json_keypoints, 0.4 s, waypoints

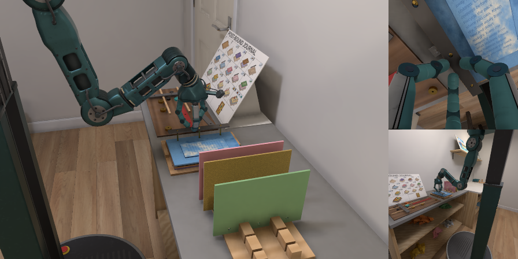R 454 33 79, -1 -3 -100, -88 -48 2, 18, tips 0 -16 151, 17 10 152, -14 8 151. Base. Camera 212 -948 630, 21 84 -49, 97 -25 0
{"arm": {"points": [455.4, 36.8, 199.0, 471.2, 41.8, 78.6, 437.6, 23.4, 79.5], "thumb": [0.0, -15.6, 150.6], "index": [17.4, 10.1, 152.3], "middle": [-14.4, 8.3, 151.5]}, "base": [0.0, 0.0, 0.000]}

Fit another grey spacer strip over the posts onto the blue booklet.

{"arm": {"points": [455.2, 36.8, 195.9, 464.7, 38.2, 75.7, 444.1, 27.0, 76.2], "thumb": [0.0, -14.6, 150.1], "index": [10.1, 6.0, 149.1], "middle": [-10.0, 5.8, 149.3]}}
